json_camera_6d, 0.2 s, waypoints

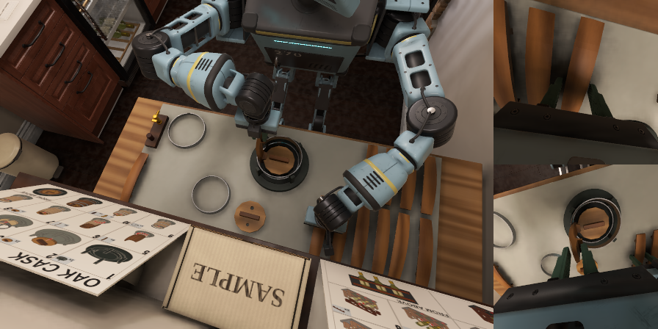R 38 -84 796, 10 34 93, 96 22 -18, 21. L 234 193 858, 11 36 93, -95 -23 20, 48. Base. Camera 929, -11 -35 -93
{"right": {"position": [0.038, -0.084, 0.796], "rotation": [0.263, -0.914, 0.310, 0.960, 0.215, -0.179], "gripper": 0.021}, "left": {"position": [0.234, 0.193, 0.858], "rotation": [-0.288, 0.904, -0.316, -0.951, -0.232, 0.203], "gripper": 0.048}, "base": [0.000, 0.000, 0.000]}

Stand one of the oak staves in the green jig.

{"right": {"position": [0.038, -0.084, 0.796], "rotation": [0.263, -0.914, 0.310, 0.960, 0.215, -0.180], "gripper": 0.023}, "left": {"position": [0.234, 0.193, 0.858], "rotation": [-0.288, 0.904, -0.316, -0.951, -0.232, 0.203], "gripper": 0.008}, "base": [0.000, 0.000, 0.000]}
